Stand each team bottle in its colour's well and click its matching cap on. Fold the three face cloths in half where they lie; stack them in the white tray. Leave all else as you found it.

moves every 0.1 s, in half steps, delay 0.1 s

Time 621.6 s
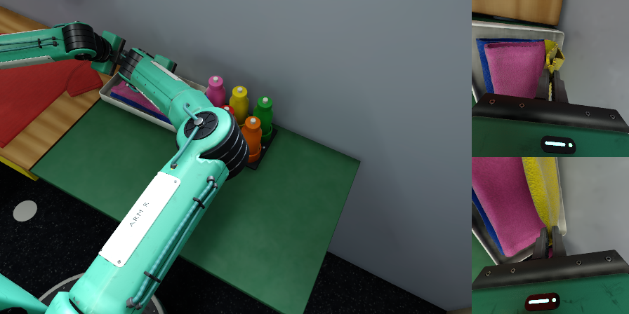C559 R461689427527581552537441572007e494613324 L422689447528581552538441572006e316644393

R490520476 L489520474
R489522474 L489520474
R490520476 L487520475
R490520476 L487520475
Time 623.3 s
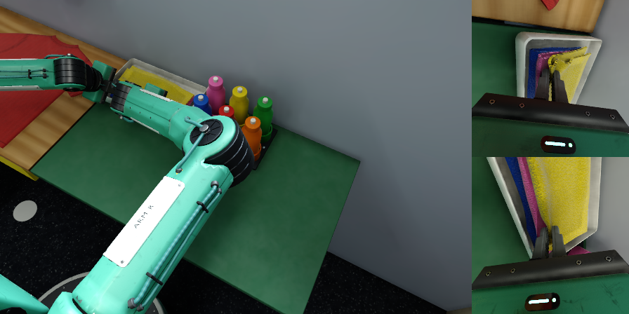C559 R455701415527581552538441572012e496617323 L415702435528581552538441572009e308650390

R501498497500500500500
L501496497
R499498496 L501496496
R497494492 L498492494
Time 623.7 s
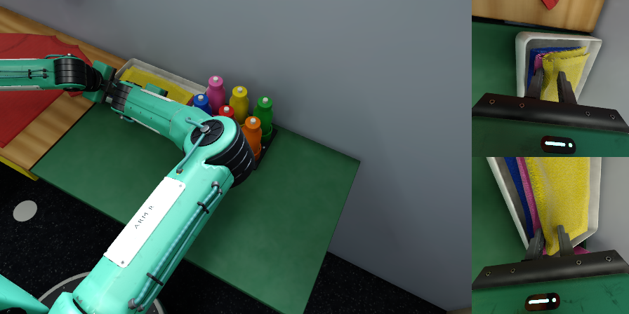C559 R455701415527581552538441572024e496617323 L415701434528581552538441572024e308650390

R496486489 L496486489
R495480485 L494480483
R492474482 L492474482
R492468482 L490470484
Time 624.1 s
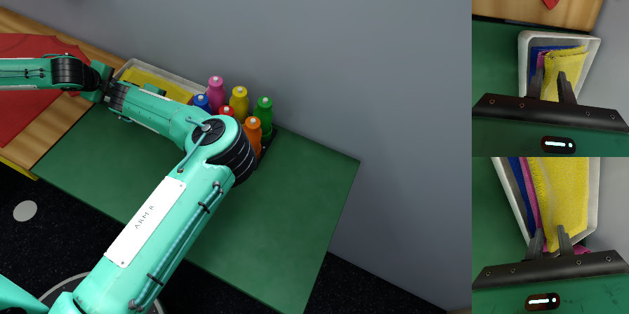C559 R453698413527581552538441572024e497614322 L414699432528581552538441572025e306649390

R494468481494500502504 L492468482495500504503
R494468483487500506500 L494468481488500508500
R495466485482500510504 L494466483482500510504
R495466485479500512500e499484498 L495466485480500511500
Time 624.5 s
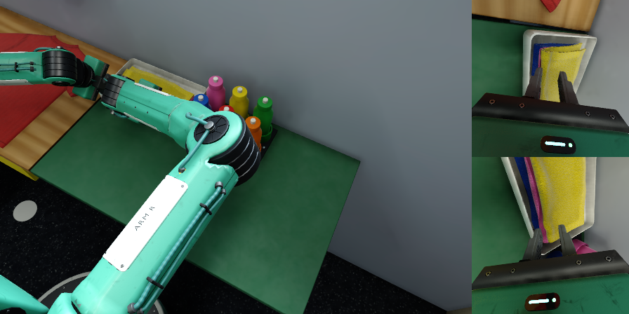C559 R452691409524585547539447575032e499610321 L412692429525585547540447575032e306645391

R493468486480500511504e497484499 L495468485480500511504e521472512
R494470487482500510500 L494470487482500510500
R496476489486500507503 L496474489486500509504
R497482492491500505500 L499484492489500506500
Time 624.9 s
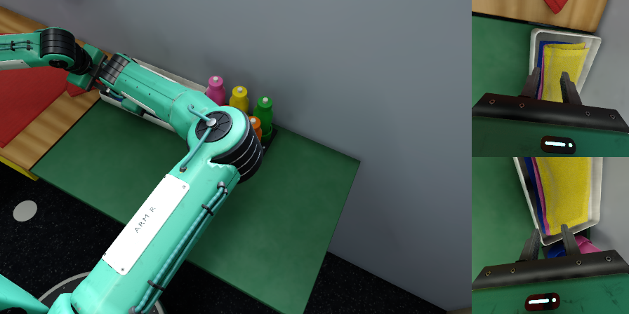C559 R450685407517593534543462582039e499607320 L410685426518592534543462582040e309639393

R498490494494500502500 L498490494
L499494496498500501500
hold
R501496497
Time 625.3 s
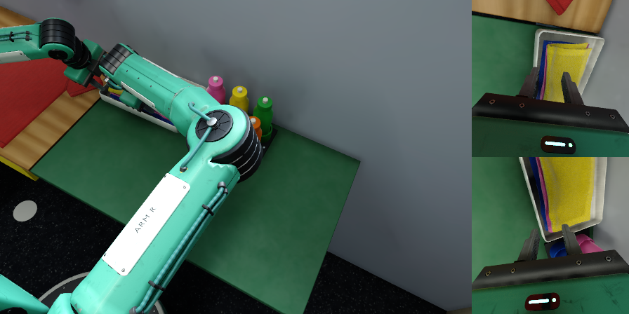C559 R450683406516594530544466583039e499607320 L410684426516594530544466583040e310639393

hold
hold
R497494486499500503505 L494492489501500502504
R495486474497500503515 L485486480499500503515
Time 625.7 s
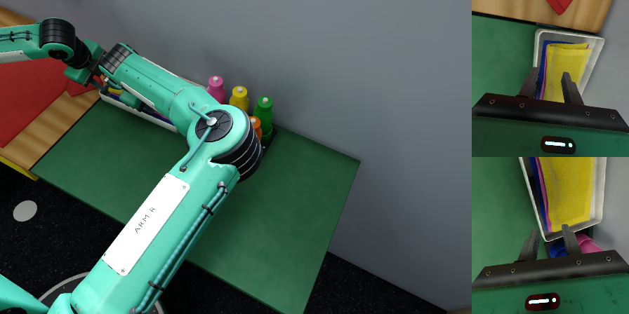C559 R450683405515594530544467583044e499606320 L409684425515594530544466583044e310639393

R491476456496500501500 L474476467494500502500
R486470441494500502514 L464468455492500503513
R482464430491500505500 L455462448493500504500
R482460422491500505513 L451460443491500505514
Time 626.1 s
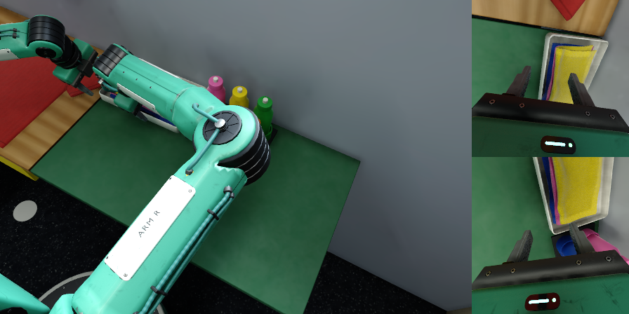C559 R447677394513596526545471585068e504601315 L402677416513596526545471585068e303636391

R481460420491500505500 L452458440489500506500
R481458420489500504514 L450458439489500506513
R482458422489500504500e517472475 L448458440489500506500
R482460422489500506510e515472476 L448458442491500505511e466476488
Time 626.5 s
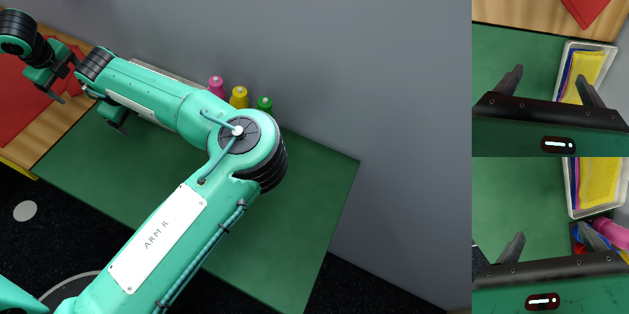C559 R442668377510598519546479586095e508595309 L390668404510598519546479586095e294632389

R482464428491500505500 L455462443491500505500e471476489
R484466436493500504505 L462466450491500505504
R490476453492500503500 L471476464493500504500
R494484470 L481482477
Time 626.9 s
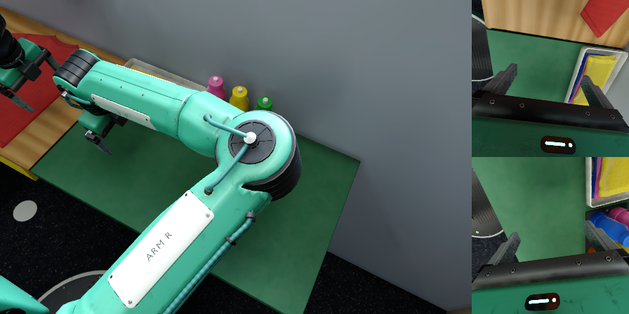C559 R439661363507599514546485587110e511591305 L382661393507599513546485587110e288628386

R497492484 L492492488
hold
L501498497
hold
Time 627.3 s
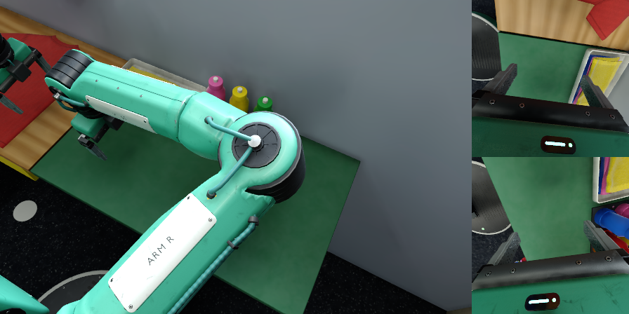C559 R438660362506599513546486588110e511590304 L380660392506599513546486588110e287628386

hold
hold
hold
hold
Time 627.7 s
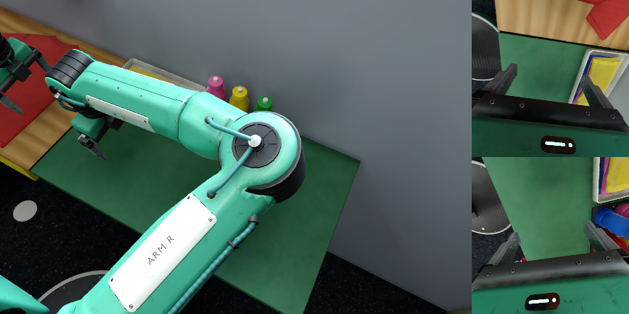C559 R438660362506599513546486588110e511590304 L380660392506599513546486588110e287628386

hold
hold
hold
hold
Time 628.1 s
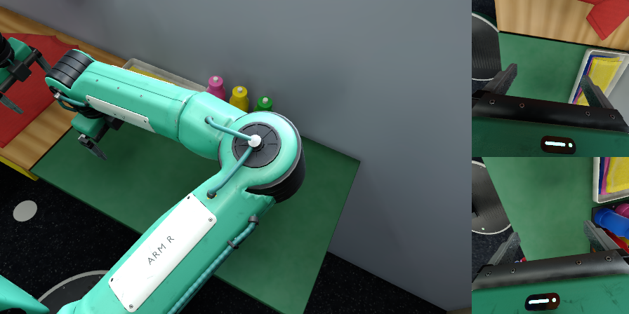C559 R438660362506599513546486588110e511590304 L381660392506599513546486588110e287628386

done
